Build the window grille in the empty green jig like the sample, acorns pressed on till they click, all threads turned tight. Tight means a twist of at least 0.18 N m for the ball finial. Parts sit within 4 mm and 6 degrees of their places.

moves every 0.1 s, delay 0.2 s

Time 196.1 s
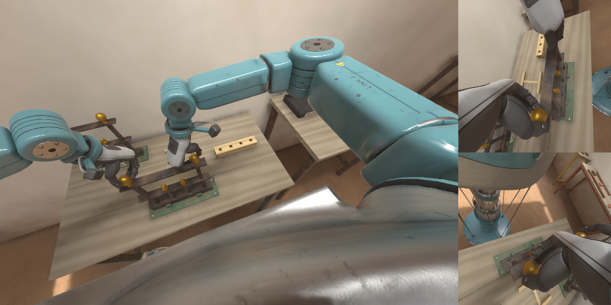C557 R473606313530591528424541449027t514523624i521563625m504565625e544543330 L425606296473591469453460421026t515477624i521436626m504436625e376545241 E479557

R499500504500558500500 L500500495500558500500
R500500505500558500500 L499500495500558500500t499489498
R501500505500558500500 L498500495500558500500e502498505
R502500505500558500500 L498500496500558500500e503496507
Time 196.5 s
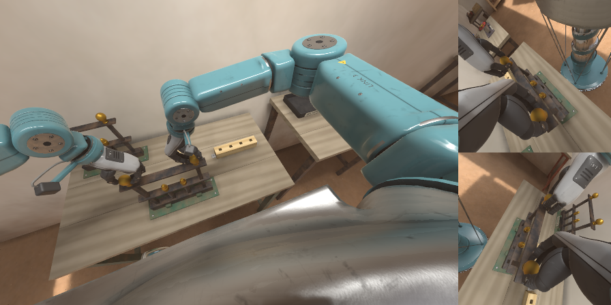C557 R472606314541591497411540522026t514523624i521564626m504565625e544542330 L425606295459591499410460482026t515477624i521436626m504436625e376545241 E479557

R503500504500558500500 L497500497500558501500e503496508
R503500503500558500500 L496500498500558501500
R504500502500558500500e493504498 L495500499500558500500
R504500502500558500500e493504498 L495500499500558500500
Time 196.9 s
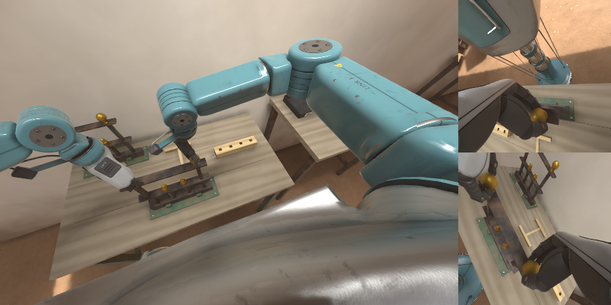C557 R473607315524591467457540581026t514523624i521564625m504565625e542544330 L424607294471591529427459554026t515477624i521436626m504436625e377544244 E479557

R504500501499558499500e494506498 L495500500500558500500
R504499500499558500500 L496500501500558500500
R504499499500552500500 L497500502500552500500
R503500498500541499500 L498500502500541500500
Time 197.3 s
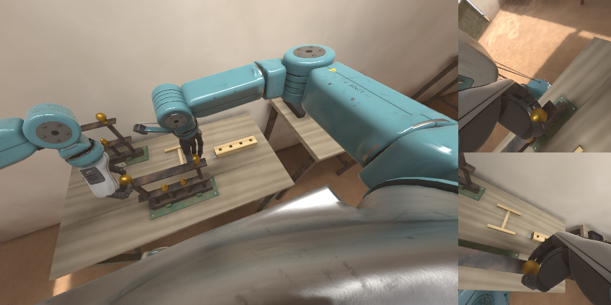C557 R473607315492591459531541586026t514523624i521564625m504565625e540547329 L423606294503591541491460591026t515477624i521436626m504436625e378543246 E479557

R502499499500526499500 L499500501501526500500
R501499500500512500500 L500500501501512500500
hold
hold
